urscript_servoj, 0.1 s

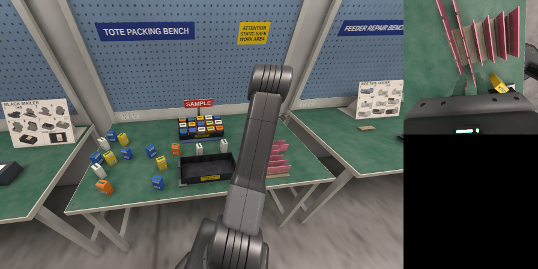R joints -4 51 64 0 66 -107, 670 -26 147, -1 0 -100, -93 -36 1, 22. Torso joints 475. Base. Camera -88 32 727, 72 29 -64, 38 -93 0
servoj([-0.0630, 0.8820, 1.1166, 0.0042, 1.1488, -1.8753])
rq_move(204)
set_torso([0.475])
set_base([0.000, 0.000, 0.0000])

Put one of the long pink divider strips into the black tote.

servoj([-0.0189, 0.9954, 0.9097, 0.0065, 1.2357, -2.0331])
set_base([0.000, 0.000, 0.0001])
